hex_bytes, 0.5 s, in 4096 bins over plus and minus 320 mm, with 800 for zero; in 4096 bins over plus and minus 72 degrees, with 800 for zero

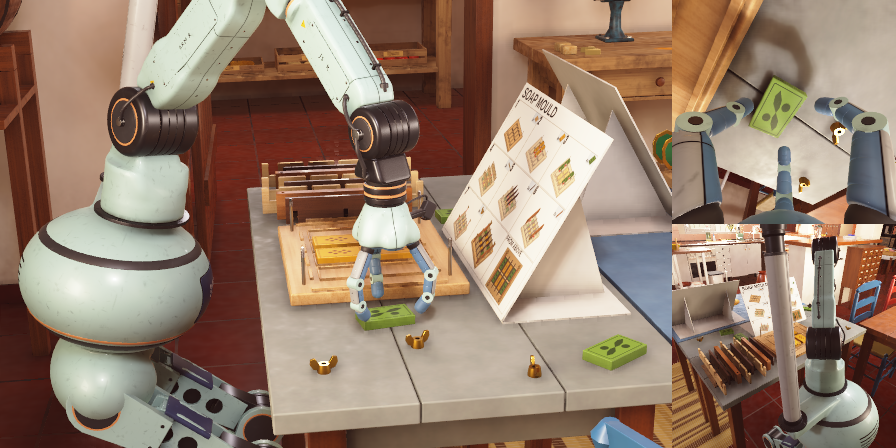R 57 585 1423, 1 100 0, 26 0 -97, 78, tips 0 -47 146, 41 24 146, -41 24 146. Base. Camera 622, -1 31 95, 100 3 0

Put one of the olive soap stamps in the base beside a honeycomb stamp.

7FF8018698008008007DA80081D8027E27EF80081E7EE800800800800
